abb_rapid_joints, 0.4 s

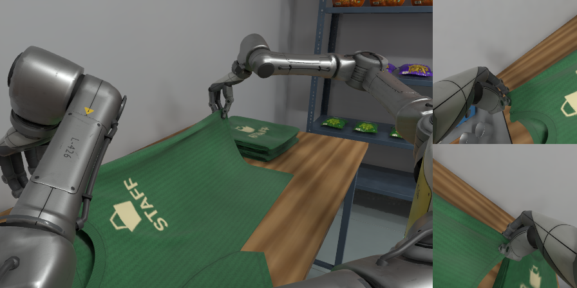R joints 86 78 -69 106 78 -71 52, 696 -338 174, -3 0 -100, 100 0 -3, 0, tips 18 44 133, 24 61 135, 6 61 134, -11 56 131. L joints 71 64 -41 107 67 -92 52, 695 287 186, -3 0 -100, -100 0 3, 0, tips 19 -53 131, 27 -63 136, 6 -59 135, -11 -55 131. Torso joints 523. Base. Camera 164 565 475, 49 -80 -36, -85 -52 0
T_ROB_R: MoveAbsJ [85.9,77.8,-69.1,106.4,77.9,-70.9,51.5], vmax, fine, tool0;
T_ROB_R: g_MoveTo 0.4;
T_ROB_R: Set_thumb [17.6,44.2,133.0];
T_ROB_R: Set_index [24.5,61.0,135.3];
T_ROB_R: Set_middle [6.3,60.7,134.5];
T_ROB_R: Set_ring [-10.9,56.1,130.9];
T_ROB_L: MoveAbsJ [70.8,63.6,-41.0,106.9,67.2,-91.9,52.2], vmax, fine, tool0;
T_ROB_L: g_MoveTo 0.0;
T_ROB_L: Set_thumb [19.2,-52.6,130.8];
T_ROB_L: Set_index [26.5,-63.2,136.1];
T_ROB_L: Set_middle [5.8,-58.9,134.6];
T_ROB_L: Set_ring [-11.3,-54.7,131.4];
Set_torso [523.0];
Set_base [0.0,0.0,0.0];

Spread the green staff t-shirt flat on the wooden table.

T_ROB_R: MoveAbsJ [84.2,73.9,-70.1,101.0,76.6,-69.5,49.8], vmax, fine, tool0;
T_ROB_R: g_MoveTo 0.0;
T_ROB_R: Set_thumb [18.6,56.7,128.3];
T_ROB_R: Set_index [22.9,51.0,131.4];
T_ROB_R: Set_middle [6.0,57.8,133.4];
T_ROB_R: Set_ring [-10.9,55.9,130.9];
T_ROB_L: MoveAbsJ [70.2,60.5,-43.1,101.3,64.7,-89.2,49.6], vmax, fine, tool0;
T_ROB_L: Set_thumb [22.0,-79.6,115.1];
T_ROB_L: Set_index [20.9,-39.4,125.5];
T_ROB_L: Set_middle [5.7,-48.9,129.5];
Set_base [0.0,-0.1,0.0];
